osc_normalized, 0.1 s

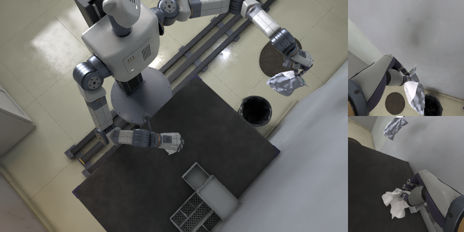R 497 -124 862, 21 14 -97, 62 75 24, 0, tips 15 35 124, 22 50 125, 4 49 126, -13 48 122, -27 49 110. L 667 473 988, 30 -5 -95, -75 -63 -20, 0, tips 14 -40 125, 16 -53 126, 6 -45 63, -10 -43 56, -22 -42 51. Base. Camera 620 -260 2080, -18 17 -97, 69 72 0

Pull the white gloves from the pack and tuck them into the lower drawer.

[0.000, 0.000, 0.000, 0.000, 0.000, 0.000, 1.00, 0.000, 0.000, 0.000, 0.000, 0.000, 0.000, 0.000, 0.000, 0.000, 0.000, 0.000, 0.000, 0.000, 0.000, 0.000, 0.000, 0.000, 0.000, 0.000, 0.000, 0.000, 1.00, 0.000, 0.000, 0.000, 0.000, 0.000, 0.000, 0.000, 0.000, 0.000, 0.000, 0.000, 0.000, 0.000, 0.000, 0.000, 0.000, 0.000, 0.000]
